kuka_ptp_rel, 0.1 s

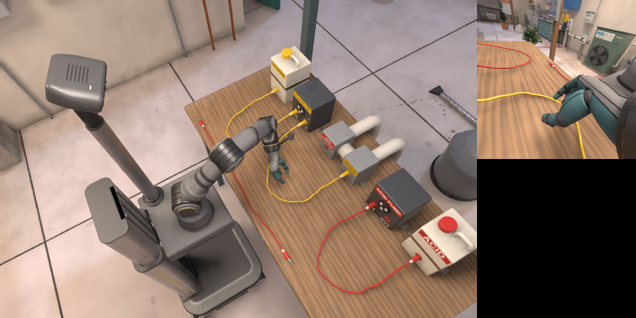R joints 21 36 42 105 123 -94 20, 434 -57 938, 33 -46 -83, -81 -59 1, 22, tips 13 15 105, 13 63 105, 6 36 63. Torso joints 537. Base. Camera 91 -540 2106, 17 48 -86, 87 -48 -10

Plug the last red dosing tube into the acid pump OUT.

PTP_REL {A1 2.51, A2 -1.77, A3 -0.98, A4 2.33, A5 1.16, A6 1.30, A7 1.21}
GRIP(22.2)
